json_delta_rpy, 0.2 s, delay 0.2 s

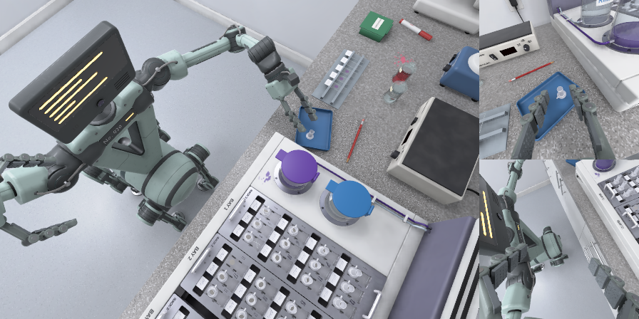R 302 -192 202, 6 51 -86, 82 -51 -25, 116. L 590 345 -3, 80 -13 -59, -16 -99 0, 44. Camera 660 -89 676, -22 29 -93, 82 58 -2

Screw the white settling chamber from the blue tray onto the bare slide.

{"left": {"position": {"x": 7.8, "y": -1.8, "z": -8.2}}}
